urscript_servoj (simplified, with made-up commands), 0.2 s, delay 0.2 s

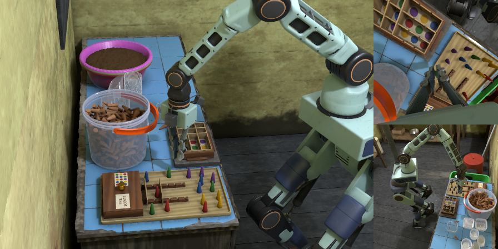R joints 7 47 -26 103 32 37 -76, 471 -221 80, 0 0 -100, -42 91 0, 8. Torso joints 264. Base. Camera 1174 1014 1109, -43 -72 -54, -87 49 3
servoj([0.1180, 0.8229, -0.4529, 1.8008, 0.5584, 0.6476, -1.3339])
rq_move(240)
set_torso([0.264])
set_base([0.000, 0.000, 0.0000])

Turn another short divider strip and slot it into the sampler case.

servoj([0.0340, 0.8724, -0.3824, 1.6521, 0.4629, 0.7087, -1.5136])
rq_move(238)
